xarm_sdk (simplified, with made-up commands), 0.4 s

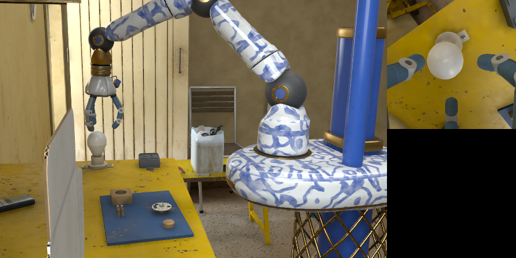R 538 -269 139, 4 -2 -100, -36 93 -4, 72, tips 0 -44 146, 38 21 146, -38 22 147. Base. Camera 640 1083 433, -28 -93 -23, -96 28 1
arm.set_servo_cartesian([538.3, -268.6, 138.6, -177.7, 1.9, -158.7])
arm.set_gripper_position(429)
arm.move_thumb(0.0, -43.9, 146.2)
arm.move_index(37.5, 21.4, 146.1)
arm.move_middle(-38.4, 22.1, 146.9)
base.move(0.0, 0.0, 0.0)

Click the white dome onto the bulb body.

arm.set_servo_cartesian([478.2, -234.4, 193.5, -167.6, 10.2, -157.6])
arm.move_thumb(0.0, -43.5, 146.2)
arm.move_index(38.6, 22.2, 146.1)
arm.move_middle(-38.2, 22.2, 146.9)
